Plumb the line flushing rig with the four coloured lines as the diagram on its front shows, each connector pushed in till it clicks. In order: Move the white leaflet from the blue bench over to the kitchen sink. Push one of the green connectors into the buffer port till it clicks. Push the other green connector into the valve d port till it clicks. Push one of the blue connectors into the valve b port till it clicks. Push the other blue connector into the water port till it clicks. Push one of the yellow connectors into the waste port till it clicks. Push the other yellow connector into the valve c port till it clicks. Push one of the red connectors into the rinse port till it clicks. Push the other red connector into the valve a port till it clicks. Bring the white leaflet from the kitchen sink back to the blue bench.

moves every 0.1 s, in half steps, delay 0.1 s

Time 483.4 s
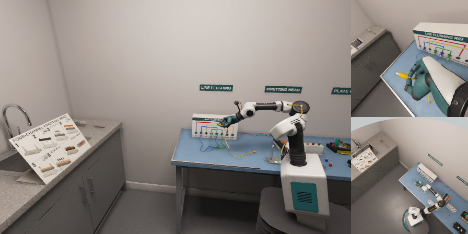C520 R582627547431564467475521594000t517536606i519554608m507544567r490542560l479540554e700588527

R575542550494544467500m500500499r500500499l500501499
R577544551491550470500t501505497i501495497m500500498r500501498l500501498
R576546552488556471500m500500497r500501497
R572546551488560476500m500500497l500501498
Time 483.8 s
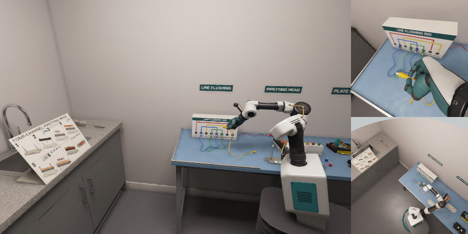C520 R597637559438577484511528595000t518537606i519553608m507544566r490542558l479541553e702590528

R564546550489562480500t500506498r499501498
R558546548487564484500
R550546546488562487500
R543546543489562489500
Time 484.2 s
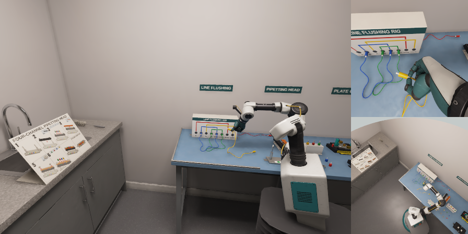C520 R610648571445584503554533578000t518537606i519553608m507544563r490543556l478542551e700592531

R537546543488562493500
R531544541489560495500
R529546540491558496500t500504498m500501499
R525544538492556499500t500503499i500497499m499500500r500499500
